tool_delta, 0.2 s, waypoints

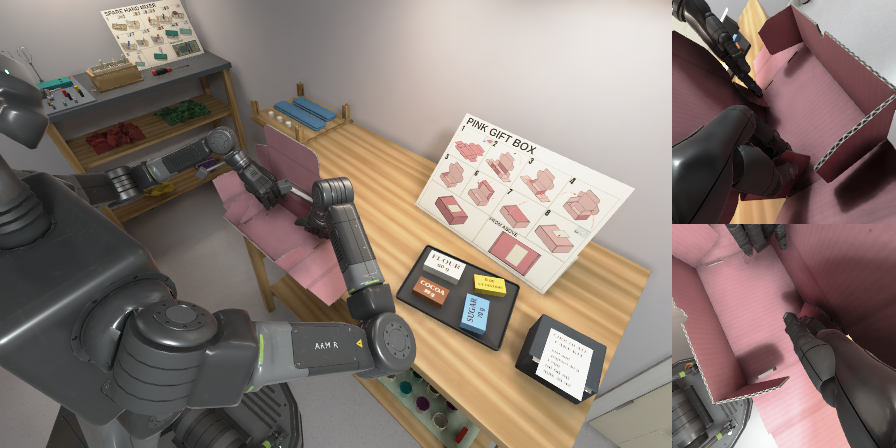R -88 650 534, -37 84 -39, 7 45 89, 30, tips 55 104 74, 27 143 97, 5 154 102, -17 142 101, -40 122 85. L -210 670 731, 16 97 16, -74 1 67, 0, tips 17 -39 123, 21 -52 126, 4 -48 123, -12 -44 120, -28 -88 110. Base. Camera 1530, 0 72 70, 100 0 0

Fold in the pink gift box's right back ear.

R499501500500500500499i500500500m500500499r499503496l500500500 L504500508499501501501t502471485i498523489m500504498r500500500l500499500 B500500500
